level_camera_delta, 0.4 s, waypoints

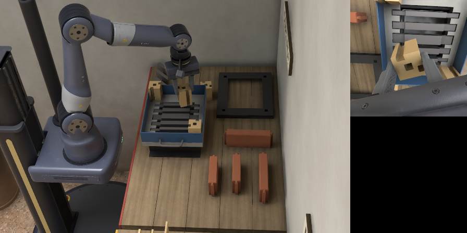R -69 1241 1417, 0 100 -1, -97 0 -24, 44. Base. Camera 1465, -6 69 72, 100 8 0

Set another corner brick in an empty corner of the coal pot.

R548501585501538500490 B500500500
